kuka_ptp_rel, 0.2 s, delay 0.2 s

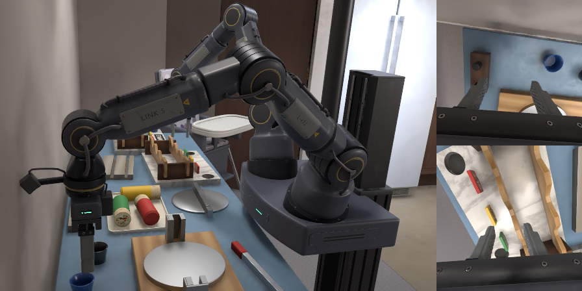R joints 49 16 -5 102 -14 46 -122, 281 -543 148, 0 -1 -100, 97 -23 0, 45. L joints 7 50 -3 57 -19 70 0, 614 320 172, 0 0 -100, 5 -100 0, 69. Torso joints 574. Base. Camera 592 1028 590, -27 -92 -29, -96 27 6

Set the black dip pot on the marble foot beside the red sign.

R: PTP_REL {A1 -7.51, A2 0.28, A3 -0.04, A4 2.75, A5 -2.96, A6 -0.07, A7 17.30}
R: GRIP(68.9)
